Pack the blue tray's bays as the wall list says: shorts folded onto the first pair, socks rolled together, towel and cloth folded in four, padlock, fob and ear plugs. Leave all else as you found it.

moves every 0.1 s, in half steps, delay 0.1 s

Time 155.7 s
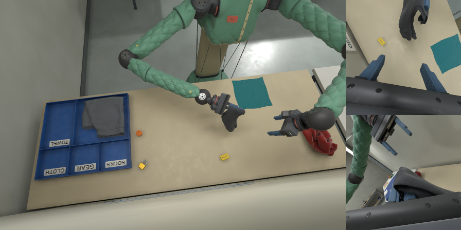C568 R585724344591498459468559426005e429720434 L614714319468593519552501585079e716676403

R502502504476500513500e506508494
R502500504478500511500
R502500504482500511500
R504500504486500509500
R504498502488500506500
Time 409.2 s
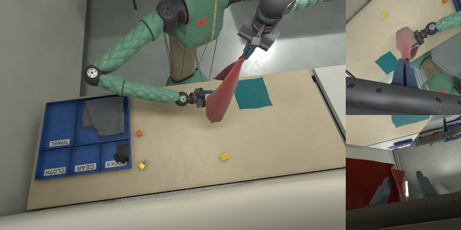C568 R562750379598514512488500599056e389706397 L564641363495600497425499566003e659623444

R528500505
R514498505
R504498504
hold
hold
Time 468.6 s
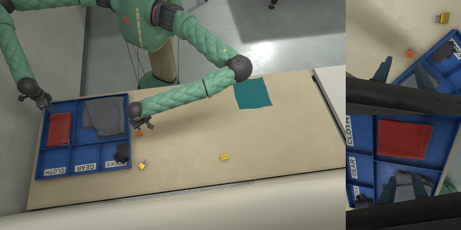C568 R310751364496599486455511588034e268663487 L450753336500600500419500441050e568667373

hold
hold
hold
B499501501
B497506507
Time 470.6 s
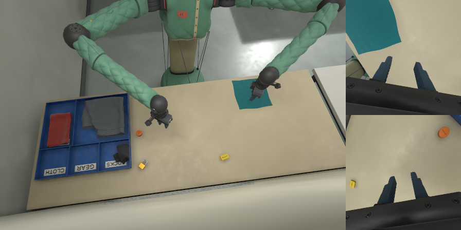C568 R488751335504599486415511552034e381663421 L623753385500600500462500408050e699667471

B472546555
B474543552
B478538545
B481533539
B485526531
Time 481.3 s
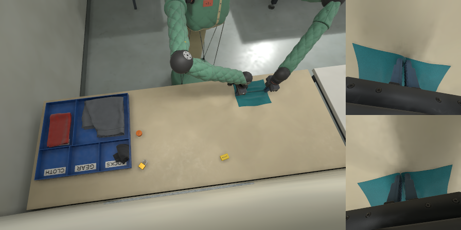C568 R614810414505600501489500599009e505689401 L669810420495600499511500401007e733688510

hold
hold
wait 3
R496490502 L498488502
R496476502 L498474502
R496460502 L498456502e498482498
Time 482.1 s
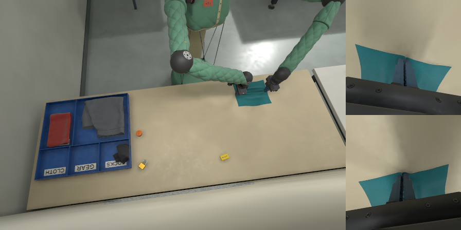C568 R615809414505600501489500599003e504688401 L669810420495600500511500401002e733688510

R496446502 L498444504
R496444502 L498442502
R496448502 L498448502
R496452500502500500500 L496452502502500500500
R494456500506500500500 L496454500506500500500
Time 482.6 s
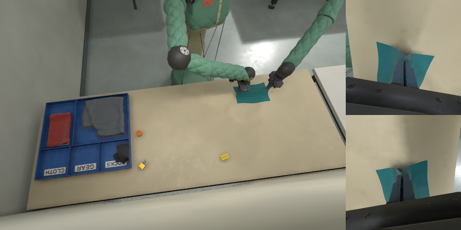C568 R614797415505600500489500599003e501681402 L669797421495600499511500401002e734681514

R488458498510500502500e484492501 L490458498510500502500
R480460495514500501500e480496501 L482460497514500501500
R472462493514500501500 L474460493516500499500
R464464489514500501500 L466462489516500499500e468488447
R455464486516500501500 L458464488516500501500e466490445
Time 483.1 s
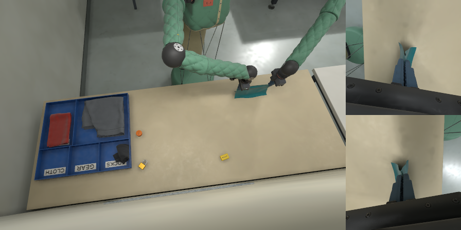C568 R611786413504599510489490599003e494676402 L666786419494599509511510401002e732676510

R453466484516500503500 L455466484514500501500
R453472484514500503500 L455472484514500501500
R457476486512500502500 L459478485512500502500
R468484489508500502500 L468484491508500500500
R476488493506500502500 L478488493506500500500
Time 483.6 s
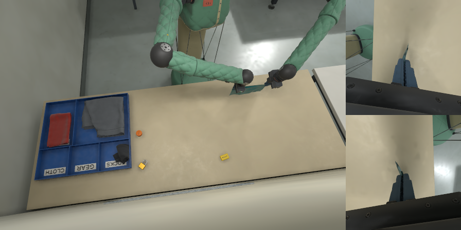C568 R599778409503597524489477597003e480677403 L654778415492597522511523403002e724673499

R486492499 L488492496
hold
hold
hold
hold
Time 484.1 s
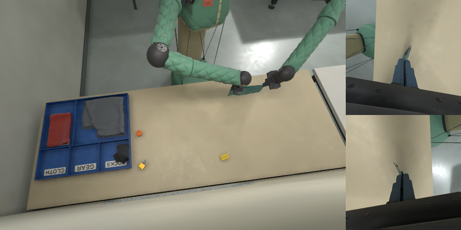C568 R596777408502596527489474596003e477677404 L651777414492596525511526404002e722673496

hold
hold
hold
hold
hold
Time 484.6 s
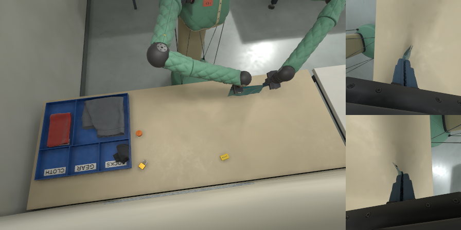C568 R596777408502596526490474596003e477677404 L651777414492596525511526404002e722673496

hold
hold
hold
hold
hold
R498506496502500500500 L500504496502500500500
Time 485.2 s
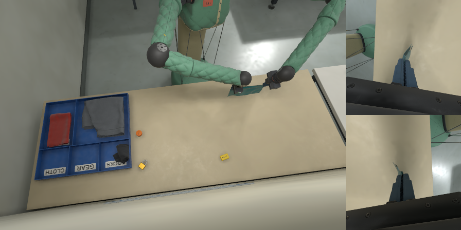C568 R596777408502596526490474596003e477677404 L651777414492596525511526404002e722673496

R500514488504500500500 L502514490504500500500
R501524478506500502500 L501524480508500500500
R501528472508500502500 L503526472510500500500e466526453
R501526468510500500500 L503526468510500500500
R501524468510500500500e528538493 L501522468508500500500
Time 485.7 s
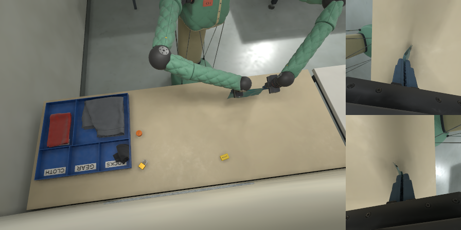C568 R597782403502595531490469595003e479682403 L652782409491595530511531406002e718676491

R501518466510500502500e532532495 L503518466510500500500
R503516464510500502500 L505516464510500502500
R503516462510500502500 L505518464510500502500
R502512458510500502500 L505510460510500500500e450530446
R501518460510500502500 L503518462510502500500
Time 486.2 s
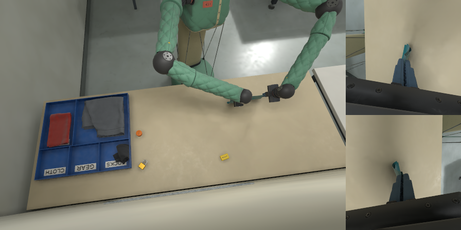C568 R598788393501591541490460591003e483690402 L653788399490591539510540409002e711684481

R503520464508500502500 L503518462508500500500
R503522464506500502500 L505522464508500500500
R503520464506500500500 L505518464506500500500
R503520466506500500500 L503522466506500500500
R503522466506500502500 L505522466506500500500
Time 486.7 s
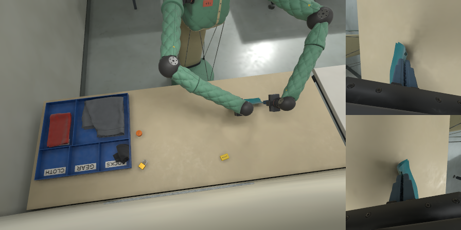C568 R599794381500587548491452587003e490697401 L654794387489587547510548413002e700691471

R503524466506500502500 L503524468506502500500
R503526466506500500500 L505526468506502500500
R501526468506500500500 L505526468506500500500
R503526468504500502500 L503524468506500500500
R503524474504500502500 L503524474504500500500
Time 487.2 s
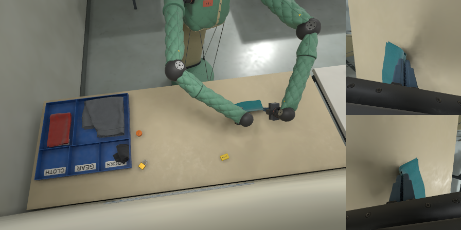C568 R600801371500584554491446584003e498705402 L655801377489584553509554416002e688701462

R501520478504500500500 L503520480504500500500
R501516484 L503516486
R500510490502498502500 L502510490
R500502496
L500498502
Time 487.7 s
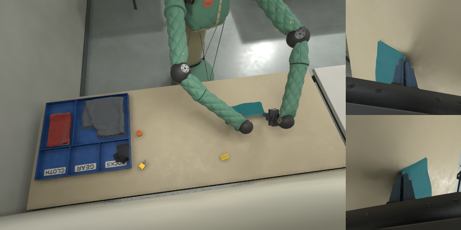C568 R601807365499582558491443581003e505711402 L656807371488582556509557418002e678709457

L500498504502500500500
hold
hold
L500496502
hold
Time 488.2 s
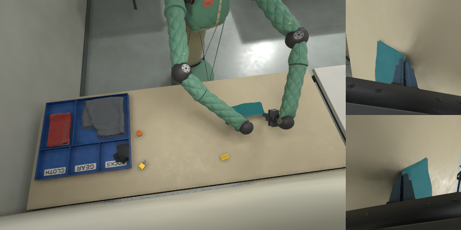C568 R601808365499582558491443581003e506711402 L656808371488582557509558419002e677710457

hold
R500496502
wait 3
R500494500500500500519 L502494502500500498520
R500492500 L502492500
L500492500
hold
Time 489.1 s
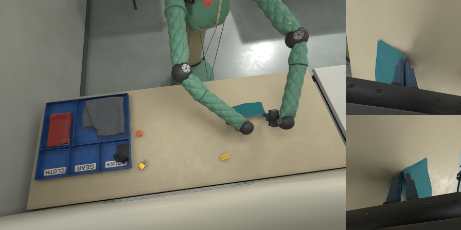C568 R601807364499582558491442581022e506711402 L656807370489582557510558419002e677710457

R500496502
hold
hold
hold
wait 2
R500494490496500500500 L502496492496500500500
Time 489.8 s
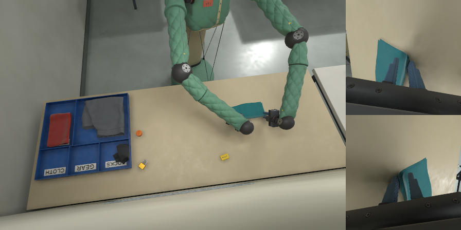C568 R601807364498582558491442581022e506711402 L656807370489582557510558419022e677710456

R501492476494500498500 L503492478494500500500
R501488464492500498500 L505486468492500498500
R501484460488500498500 L507482464488502498500
R501476468484500499500 L507476470484502499500
R501472482482500499500 L509474484482500497500
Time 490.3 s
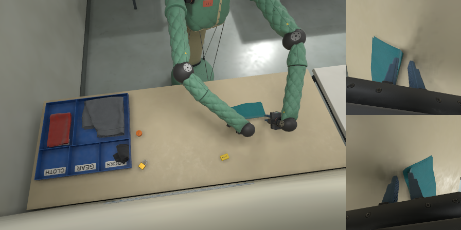C568 R601805357499585552490448585022e508710402 L657805363489585551509552415022e672710454

R502466490478500499500e504474498 L514468491478500497500e510482504
R502462492476500497500e498468498 L514462493476500497500e520474509
R502458492478500497500 L516458493476500499500e520474509
R500462494480502499500 L516462495480500499500e514484507
R500470496484500499500 L512468498486498499500
